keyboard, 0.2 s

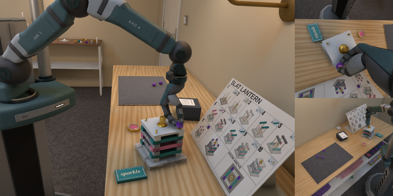R 127 386 718, 43 80 -42, -57 60 56, 14, tips 15 33 124, 21 63 125, 4 62 126. Base. Camera 545, 2 39 92, 100 -5 0

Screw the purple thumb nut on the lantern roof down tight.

> d1 r1 e2 x14 thumb 0 2 -1 middle 0 -2 -1
